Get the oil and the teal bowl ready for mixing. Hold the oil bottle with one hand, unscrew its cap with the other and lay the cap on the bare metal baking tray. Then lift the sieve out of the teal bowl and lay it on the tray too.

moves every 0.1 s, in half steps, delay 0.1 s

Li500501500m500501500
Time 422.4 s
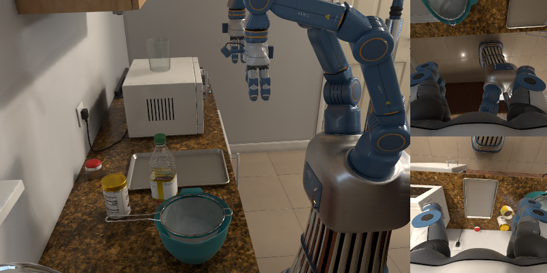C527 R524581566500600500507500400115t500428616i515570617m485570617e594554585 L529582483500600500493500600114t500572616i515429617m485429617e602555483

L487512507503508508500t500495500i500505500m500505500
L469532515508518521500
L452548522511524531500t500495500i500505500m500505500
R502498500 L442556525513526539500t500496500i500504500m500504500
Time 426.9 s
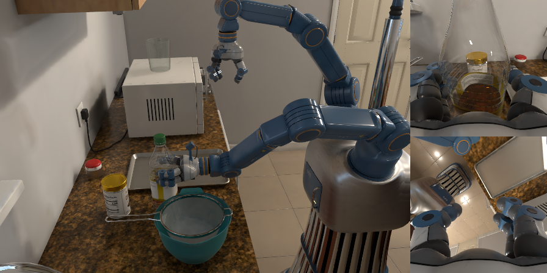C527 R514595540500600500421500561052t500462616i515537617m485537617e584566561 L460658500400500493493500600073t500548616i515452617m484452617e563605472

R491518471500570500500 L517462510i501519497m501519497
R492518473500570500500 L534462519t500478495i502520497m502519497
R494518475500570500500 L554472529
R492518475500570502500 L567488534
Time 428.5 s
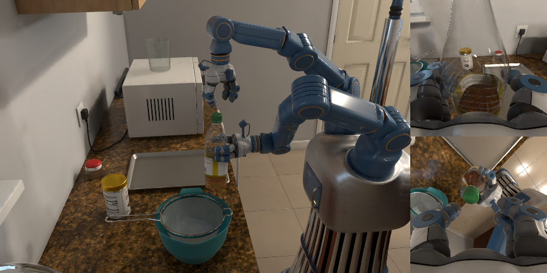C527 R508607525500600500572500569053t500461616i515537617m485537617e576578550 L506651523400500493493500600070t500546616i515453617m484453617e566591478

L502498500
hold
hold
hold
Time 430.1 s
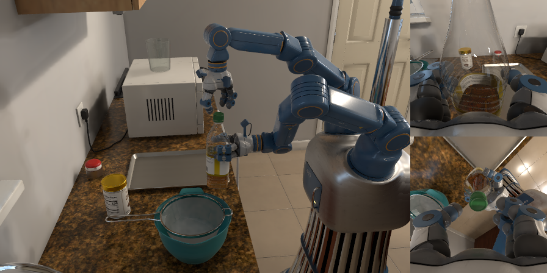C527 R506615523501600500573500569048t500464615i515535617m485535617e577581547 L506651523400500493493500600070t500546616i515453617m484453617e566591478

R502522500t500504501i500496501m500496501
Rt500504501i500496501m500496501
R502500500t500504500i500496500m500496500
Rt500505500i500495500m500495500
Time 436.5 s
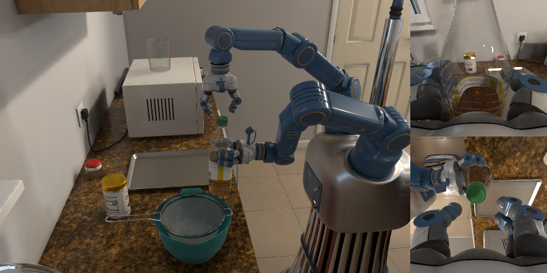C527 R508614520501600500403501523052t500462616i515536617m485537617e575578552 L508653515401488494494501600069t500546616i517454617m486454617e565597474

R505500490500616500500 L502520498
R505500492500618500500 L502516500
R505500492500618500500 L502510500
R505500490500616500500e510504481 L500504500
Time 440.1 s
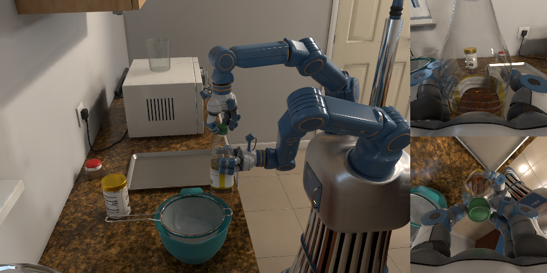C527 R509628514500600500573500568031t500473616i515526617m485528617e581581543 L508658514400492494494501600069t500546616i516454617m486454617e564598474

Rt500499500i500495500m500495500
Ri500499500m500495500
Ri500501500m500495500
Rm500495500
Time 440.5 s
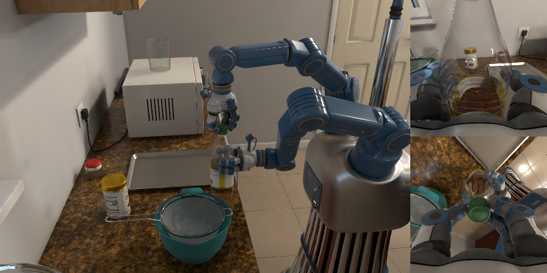C527 R509628514500600500573500568029t500472616i515524618m485524618e581581543 L508658514400492494494501600069t500546616i516454617m486454617e564598474

Rt500506498i500494498m500496498
Rt500513494i500488495m500491495
Rt500514494m500491495
Rt500510496i500492497m500493497 Li499518497m497518497
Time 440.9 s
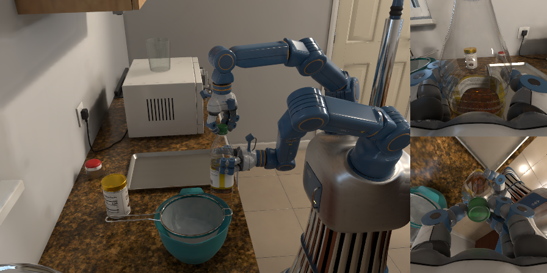C527 R509628514500600500573500568026t500473616i516522617m485522617e581581543 L508658514400492494494501600069t500546616i516454617m486454617e564598474

Rt500511495i499492496m501491496
R500498500t500513494i499490495m501490495
Rm501489495
Rt500514493i498489495m501489494
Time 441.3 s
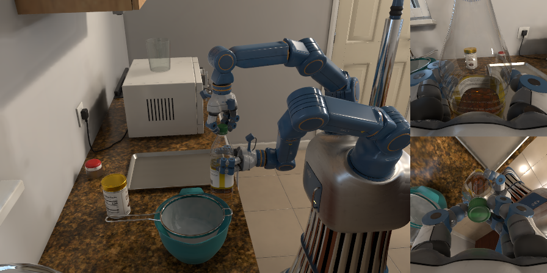C527 R509628514500600500573500569025t500474615i516521617m484522617e580581543 L508658514400492494494501600069t500546616i516454617m486454617e564598474

Rm501488494
Rt500514493
Rt500515492i498488494m502487493
R500498500500496500500t500518490i498486493m502485492
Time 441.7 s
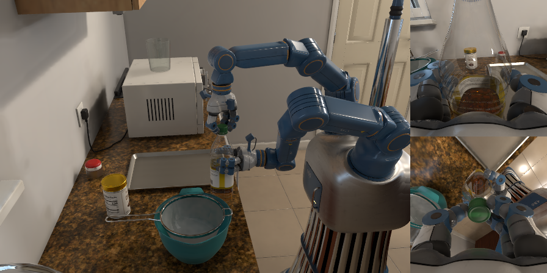C527 R508628514500600500573500569025t500474615i516521617m484522617e580581543 L508658514400492494494501600069t500546616i516454617m485454617e564598474

R500496500500484500500
R500496500500468500500
R502496500500452500500
R502496500500432500500
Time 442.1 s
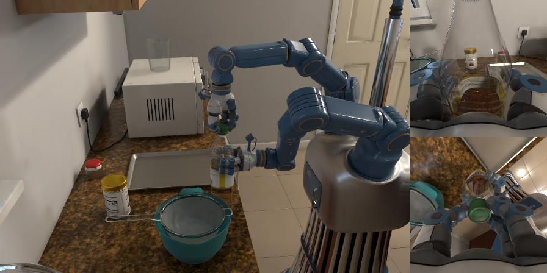C527 R508628514500600500560500580023t500475615i516520616m481521617e580581543 L509658514401492494493501600069t500546616i516454617m485454617e564598474

R502496498500412500500t500516491i498487493m509486492
R502496498498398500500i497489494m514486492
R502496498498394500500i495489494m517488493e501492508
R504494500500394500500i497488493m511490495
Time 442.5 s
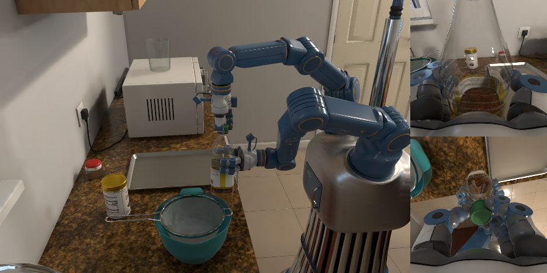C527 R508628514500600500498500600017t500478613i518519616m474517615e579580545 L509658515401492493493501600069t500546616i517455617m486454617e564599474

R504494500500394500500
R502496502500394500500
R502496502500396500500
R502494502500396500500
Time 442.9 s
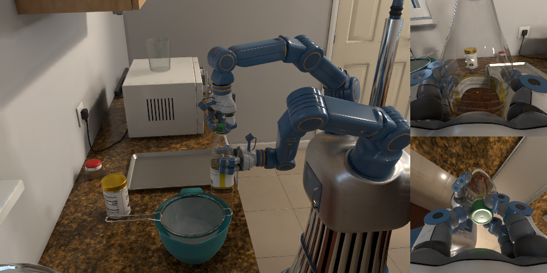C527 R509628514500600500427500569017t500478613i520517615m475519615e578578548 L508658515401492493493501600069t500546616i517454617m486454617e564598474

R500494502498396500500
R500496502498396500500
R502496502500396500500
R502496502500396500500
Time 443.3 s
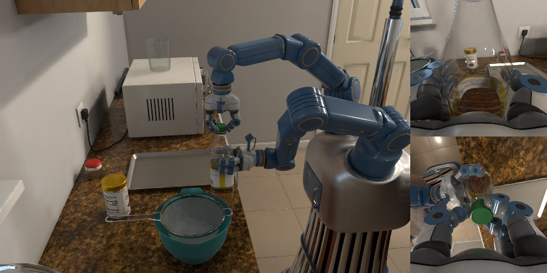C527 R509628514501600500400501497017t500478613i520517615m475519615e577577551 L508658514400492493493501600069t500546616i516454617m486454617e564598474

R500496502500398500500
R500496502500398500500
R500496502500396500500e495502506
R500494500500396500500
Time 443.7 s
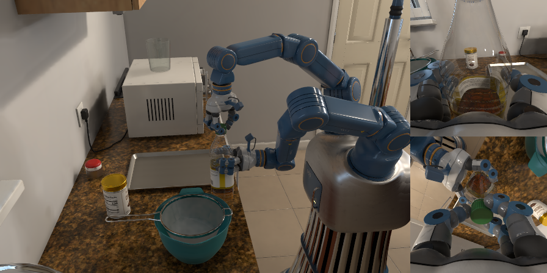C527 R509628515501600500438501421017t500478613i520517615m476519615e575577554 L508658514401492493493501600069t500546616i516454617m485454617e564598474

R500496500498396500500
R500496500498396500500
R500494500500396500500
R502494498500396500500
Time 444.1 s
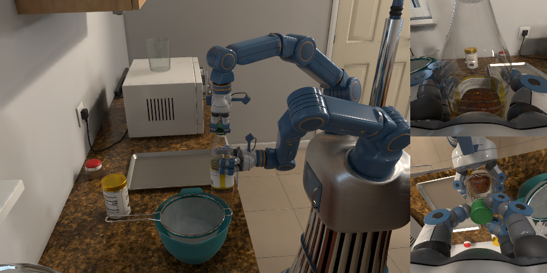C527 R509627515500600500502500400017t500478614i520517615m476519615e574577556 L508658514401492493493501600069t500546616i515454617m485454617e564598474

R502496498500396500500
R502496498500396500500
R500494498500398500500
R500494498500398500500
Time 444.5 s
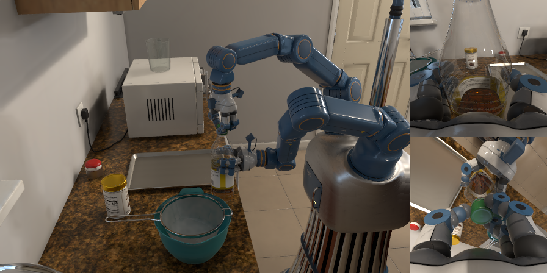C527 R508627515500600500578500438017t500478614i520517615m476519615e572578559 L509658514401492493493500600069t500546616i515454617m484454617e564598474

R502496498500396500500
R502494496500402500500
R502496498500416500500
R502498498500440500500
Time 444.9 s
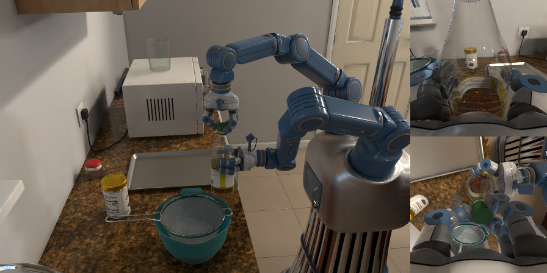C527 R508626515499600500600501498016t500479613i520517615m476519615e570579561 L509658514401492494494501600069t500546616i515454617m485454617e564598474

R502490498500472500500t500514493i495489495m509488494
R504488498
hold
hold
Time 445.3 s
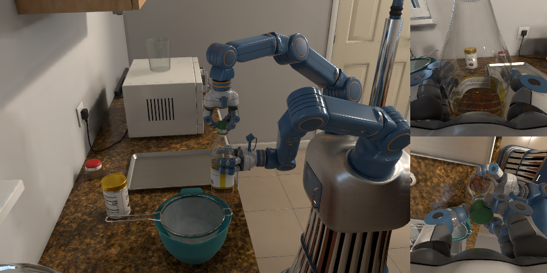C527 R508625515499600500598501517016t500479614i521516615m476519616e570578561 L509658514400492494494501600069t500546616i515454617m485454617e564598474

hold
R500478500500502498500
R497458508500506498500
R479464534500518500500t500514492i493491495m509485493
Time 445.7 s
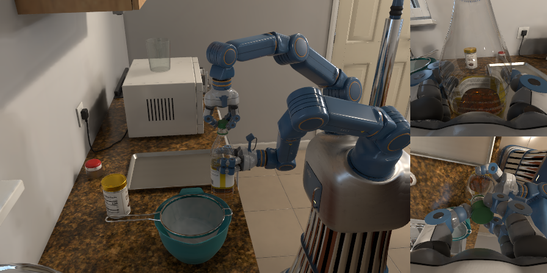C527 R508621515499600500599501516014t500480614i522514614m475520616e570580560 L509658514400492494494501600069t500546616i515454617m485455617e564598474

R460482563500530502500m509484492 L500502500
R449506580498536502500 L492492497
R447524582498536502500 L482480494
R451544578498536502500i492493496m510483491 L465472489
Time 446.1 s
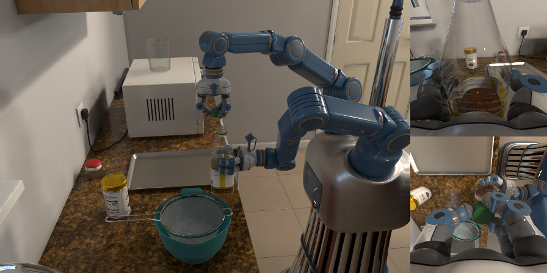C527 R499619529498600499600502494014t500480613i522513614m475520616e566581567 L507657514400493494494501600069t500546616i514454617m484455617e565597473

R458558571498536504500 L449474485
R460566567498536504500e489504533 L435484482
R460570563498536502500 L426490479
R462572561498536502500 L420494477
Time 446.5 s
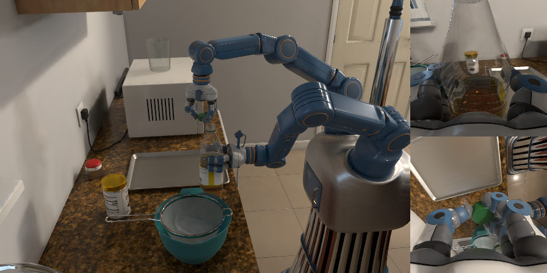C527 R489633544496600498594503467014t500480613i522513614m475520616e563583574 L495653511400493494494501600069t500546616i514454617m483455617e567595472

R462572561498536504500i491493496 L418494477
R462572563498536504500 L420494477m501517498
R462572563498536502500 L422492477
R462572561498534502500 L424494477
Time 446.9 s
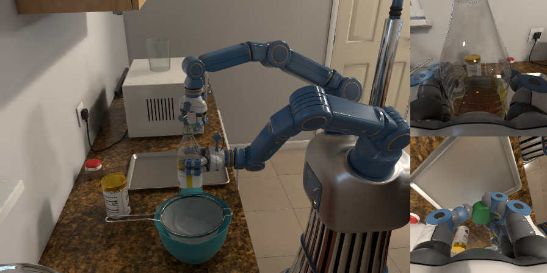C527 R481649558494600498582503443014t500480613i522513614m475520616e558590580 L477653506400493494494501600069t500546616i514454617m483455617e565598472

R463574559498534504500 L428496480
R465578555498536504500 L443506485
R472582550498536504500i490493496m511482490 L461516490
R476586540500534504500 L480522496
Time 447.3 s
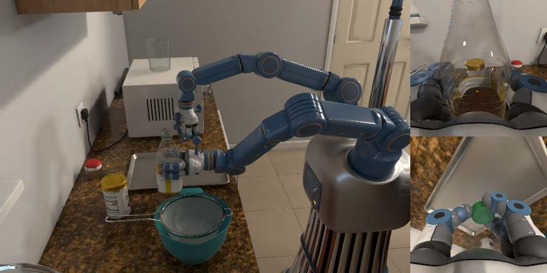C527 R473666570492600498563503423014t500480613i522513614m475520616e552602584 L462654501400493494494501600069t500546616i514454617m484455617e562605474

R481584532500532502500 L494522499t500484497i502514499m500513499
R488572521498520502500 L502514500t500494500i501505500m500505500
R495556512 Lt500501500i500499500m500499500
R499538506i494491495m509485492 L504504498t500501500
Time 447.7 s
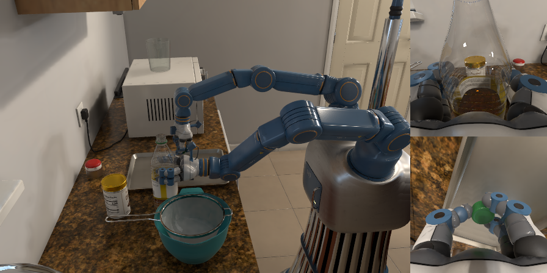C527 R469683577490600498548503412014t500480613i522514614m475520616e549614586 L460658501400492494494501600071t500548616i515453617m484454617e561608474

R500526500 Lt500501500i499499500m499499500
R500518500 Lt500501500i499498500m499498500
R500514500t500510494i498493496m505488494 L506502501t500504500i500495500m500495500
R500508500t500504498i498498499m502496498 L528494502t500511500i500488500m500488500
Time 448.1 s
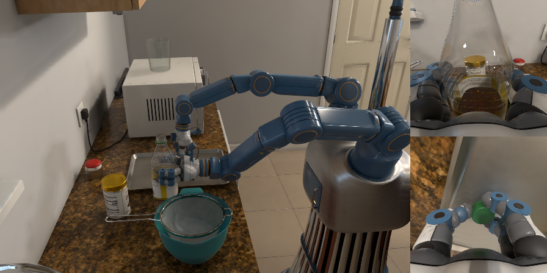C527 R469689577490599498548503412014t500480613i522513614m475520616e549617586 L461658501400493494494501600077t500551616i514451617m484452617e561608474

R500504500t500499500i500501500m500501500 L552484503t500502500i501503500m501502500
R502500500i499502500 L572468502i501512500m501511500
Rt500498500i499502500m501501500 L580450503500502500500t500500499i501511500m501511500
Rt500498500i499503500m501502500 L572428500498510498500t500501500i500512500m500511500
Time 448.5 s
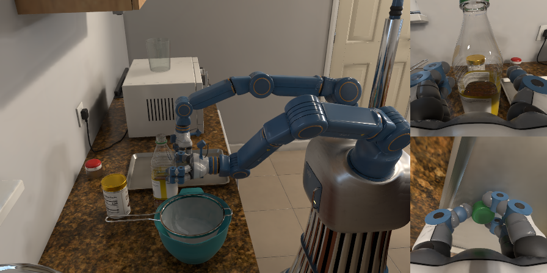C527 R469690577490599498548503412017t500479614i523515614m474522617e549617586 L473654501400493494494501600079t500554616i515452618m485452618e566597470

R502494500t500493500i498509501m503506500 L559412495497520494500t500502500i500512500m500512500
R502470500t500488501i495516502m505511500 L546406480493524485500i500512500m500512500
R504444502t500490502i495520503m510512501 L533412465488522475500t500489500i500504499m500504499
R513420513i494519502m510511500 L505446440487514465500t500497500i500502499m500502499
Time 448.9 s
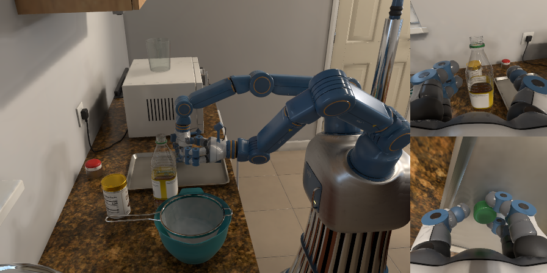C527 R469686577490599498548504412032t500471614i522523615m475529616e550613586 L484636499400502508508505600069t500556616i515464618m485464618e585575464

R524410526i494516502m510507500 L479484422490508455500t500493500i500503500m500503500
R538418542i492512501m510504499 L461510416494502449500t500491500
R553434557t500499500i491507501m511501500 L457524420499498448500t500488500m500503500
R562446568t500499500i486503500m512499500 L454532426502496450500t500488500
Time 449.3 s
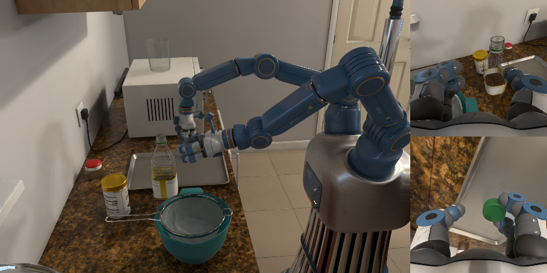C527 R475669584490599498548504412049t500467616i523540617m478538616e557591593 L479633482407535512515507599057t500547616i515466617m485466618e591571462

R566454572i488498500m512497500e551418541 L453536424504494450500t500490500
R560462566i498493500m501495500 L449538421504490454500t500493498i500508498m500508498
R548470552i503492500m497495501 L449540417504486460500t500498500i500501500m500501500
R527484531i504493500 L449540417503482468500t500498500i500501500m500501500e428576516
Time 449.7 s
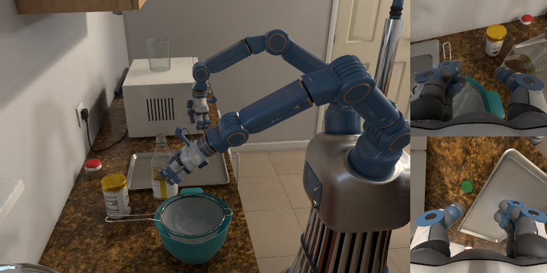C527 R489659598489599498548504412048t500466616i512539617m488535617e568576602 L468641465424565508510499599043t500536615i515470617m485470617e579580466

R509494509 L449538421500480478500t500492499i500504499m500504499e432590514
Ri501497500 L454534428497480492500t500498500i500498500m500498500e447582511
L465526445494484501500
L481512468t500502501
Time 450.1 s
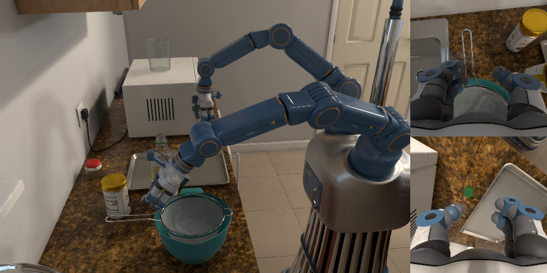C527 R491658601490599498548504412044t500466616i515533617m485533618e568575603 L457649449433575499497499600038t500532615i515471617m485471617e567598468

L495502490498496502500
hold
hold
hold
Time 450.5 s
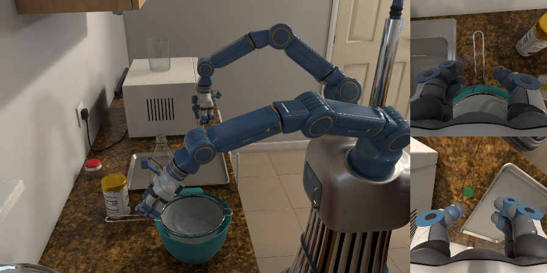C527 R491658601490599498548503412044t500466616i515533617m485533618e568575602 L456651446433574496494500600043t500534616i515468617m485468617e566599468

hold
hold
L500498500
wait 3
R485518507502486498500t500497500i500503500m500503500
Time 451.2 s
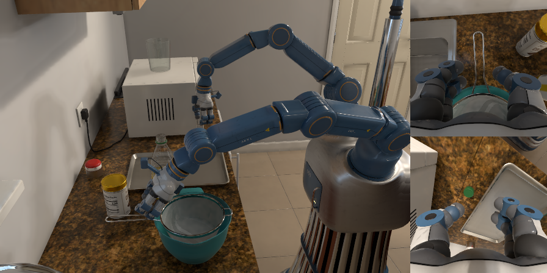C527 R491658601490599498548503412044t500466616i515533617m485533618e568576602 L455650446433574495494500600043t500534616i515468617m485468617e566600468

R469540511503472494500
R461552513503466492500
R463552513503464494500
R469552511503464494500t500499500
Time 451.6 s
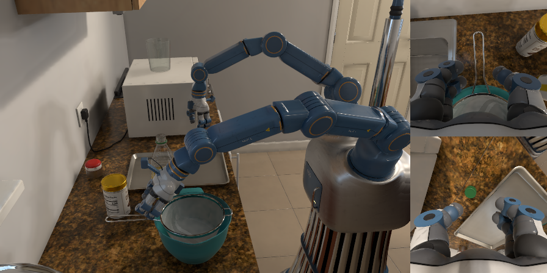C527 R484667603495600499565502424049t500464616i515535617m485535618e559589603 L455651446433574495494500600043t500534616i515468617m485468617e566600468

R471552509503464494500
R475552508503466494500
R481548506502472496500
R490528503502484498500
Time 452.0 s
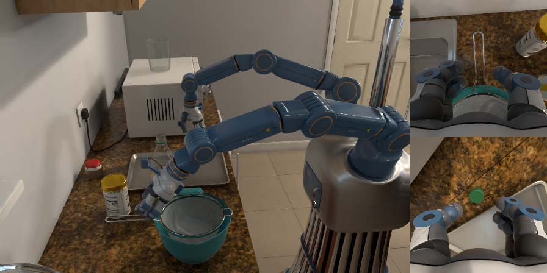C527 R478678605500600500583500444050t500463616i515536617m485535618e553605602 L455650446433574495494500600043t500534616i515468617m485468617e566600468

R498508502502494500500
hold
hold
R500522498t500503500i500498500m499497500
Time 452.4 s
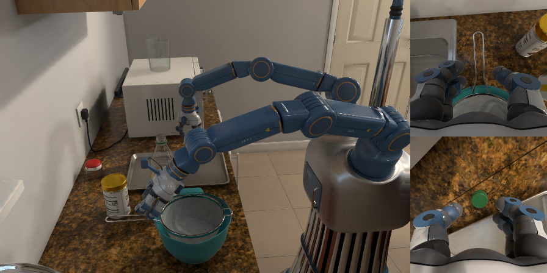C527 R477681605500600501585500448050t500463616i515536617m485535618e552607602 L455650446433574495494500600043t500534616i515468617m485468617e566600468

R498544496498500500500t500502500i500499500m499498500
R498550496t500504499i500497499m500496499
R500540498500500502500t500504500i500496500m500495500
R502524500t500504500i500496500m500495500
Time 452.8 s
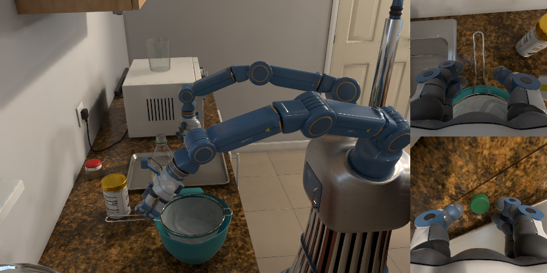C527 R477690605500600500585500448044t500466615i515533617m485532617e551612602 L455651446433574495494500600043t500534616i515468617m485468617e566600468

Rt500504500i500496500m500495500
Rt500504500i500496500m500495500
Rt500504500i500496500m500495500
Rt500504500i500496500m500495500
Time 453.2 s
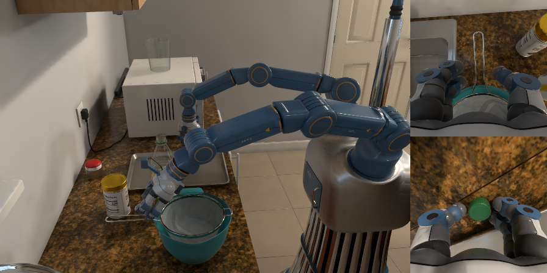C527 R477691605500600500585500448036t500470615i515530617m485528617e551613602 L455650446433574495494500600043t500534616i515468617m485468617e566600468

Rt500504500i500496500m500495500
Rt500504500i500496500m500495500
R500496500t500499500i500496500m500500499
R500480500i500496500m500500499
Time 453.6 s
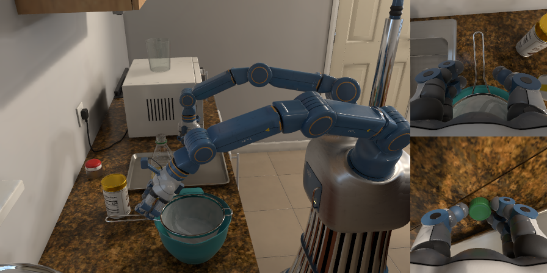C527 R477691605500600500585500448029t500473616i515526617m485524618e551613602 L455650446433574495494500600043t500534616i515468617m485468617e566600468

R500460496500500502500t500501500i501500500m500498499
R497442484500500504500t500505499i500499500m500495499
R493438469499500506500t500508498i500498499m500494499
R486454449499500506500t500505498i500498499m500495499
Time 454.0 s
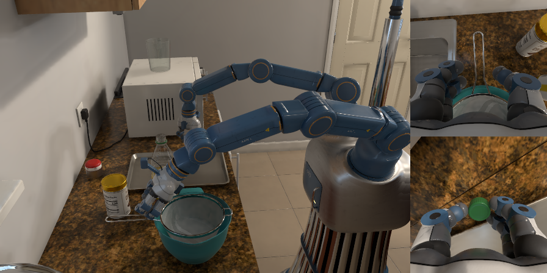C527 R476682602497600500585502448029t500473616i515525617m484524617e552605601 L455650446433574495494500600043t500534616i515468617m485468617e566600468

R482474432500500504500t500505498
R479488424500500504500i500497498m501494497
R479496422499500506500
R482512426499500506500t500505498
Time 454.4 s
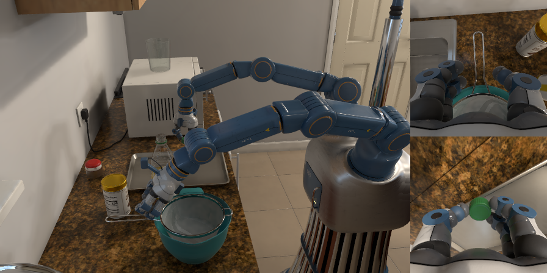C527 R472677588494600500585505448027t500474615i515525617m484523618e551607592 L455650446433574495494500600043t500534616i515468617m485468617e566600468

R484526434499500506500i499497499m501494498
R488538459
R494542481498500504500
R498528496i499496499
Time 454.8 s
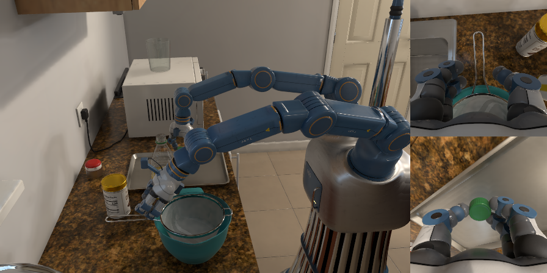C527 R469683576491600499585508448027t500474615i515525617m484523618e549615586 L455650446433574495494500600043t500534616i515468617m485468617e566600468

Rm501493497
R502498498t500506498
Rm502493497
hold
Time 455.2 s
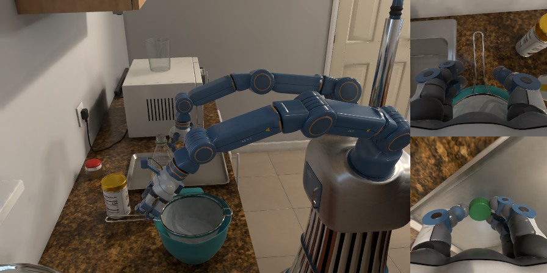C527 R469686575489599499585508448027t500474615i515524617m484523617e549615586 L455650446433574495494500600043t500534616i515468617m485468617e566600468

R500500502t500507497i499495498m502492497 L500502500t500498500i500501501m500501501
R500508502502498500500t500509496i499493497m502490496 L496516500t500497499i500501500m500501500
R502516502t500510495 L490532499500500502500t500498500i500501500m500501500
R500518500i499493497m502489495 L488540499
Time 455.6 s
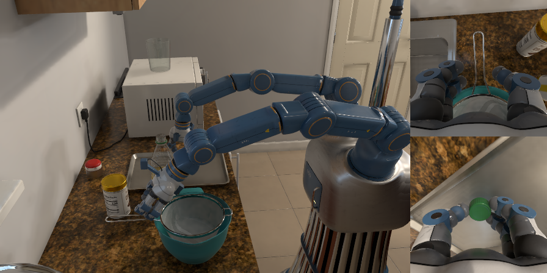C527 R468687576489599499585509448026t500475615i515524617m484523617e549616586 L455653446433574495494500600041t500532616i515469617m485469617e565603468

R500516502t500508497i499494498m501492497 L488538499t500498500i500503500m500503500
R502510502t500502499i500498499m501497499 L494534501t500495500i500505500m500505500
R502504500t500499500i500501500m500501500 L496526500
Rt500498500m500501500 L500512498t500495500i500505500m500505500
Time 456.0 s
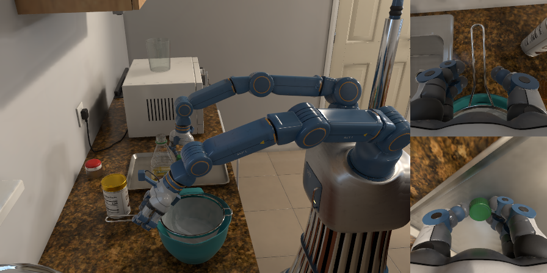C527 R468690576490599499585509449027t500474615i515524617m484523618e549617586 L452661446432573495494500600035t500529616i515471617m485471617e563609469

Rt500498500i500502500m500502500 Lt500495500i500505500m500505500
Rt500498500i500503500m500502500 L502498500t500495500i500505500m500505500
R502494500t500494500i500507500m501508499 Lt500495500i500505500m500505500
R502470500t500493500i500507500 L500498500t500495500i500505500m500505500
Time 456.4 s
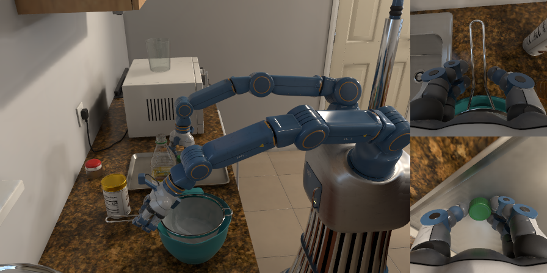C527 R468690576489599499585509449032t500472615i515527617m484526618e549617586 L452662446432573495494500600025t500524616i515476617m485476617e563609469

R504442504t500495501i500505501 Lt500495500i500505500m500505500
R513418515 Lt500500499i500501500m500505500
R526410528t500499500 L502496500t500501500m500505500
R542418548 L502484500t500498499i500502499m500501499
